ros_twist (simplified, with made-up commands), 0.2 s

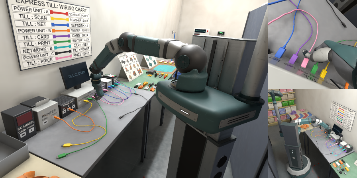R 267 -640 837, 29 -53 -80, -39 70 -60, 0, tips 54 53 113, 21 48 121, 5 37 70. Base. Camera 528 449 1343, -44 -83 -36, -89 45 5

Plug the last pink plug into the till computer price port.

twist: {linear: {x: 0.000, y: -0.002, z: -0.002}, angular: {x: 0.00, y: 0.00, z: 0.00}}
gripper: {position: 0.000}
thumb: {thumb_x: 0.000, thumb_y: 0.000, thumb_z: 0.000}
index: {index_x: -0.001, index_y: -0.030, index_z: -0.018}
middle: {middle_x: 0.000, middle_y: 0.000, middle_z: 0.000}
cmd_vel: {linear: {x: 0.000, y: 0.000}, angular: {z: 0.00}}
